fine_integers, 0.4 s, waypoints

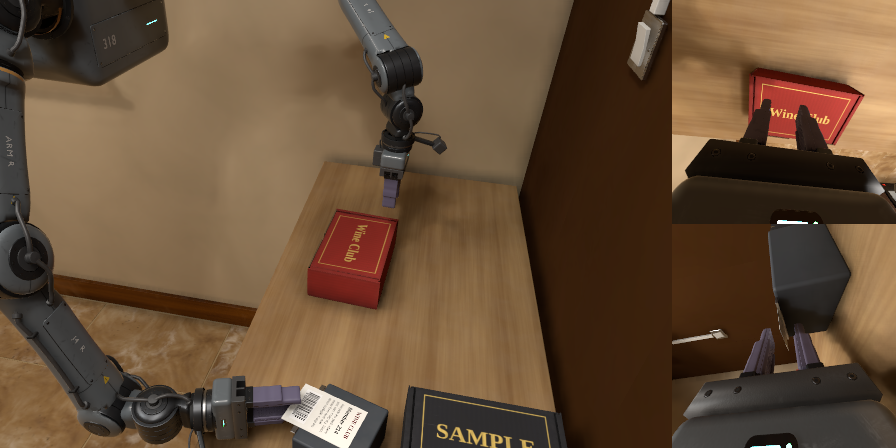R 496 -347 75, 93 37 0, 0 0 -100, 30. L 563 154 181, 0 0 -100, -1 -100 0, 36. Base. Camera 662 -858 797, -18 80 -57, 97 24 4
49572,-34660,7519,-13640,9305,-9281,3011,56290,15380,18083,31402,-184,19,3648,0,0,0

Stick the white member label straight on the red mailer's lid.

49543,-34726,7521,-13641,9305,-9284,11,56283,15372,18083,31402,-184,17,3648,1,-6,-1
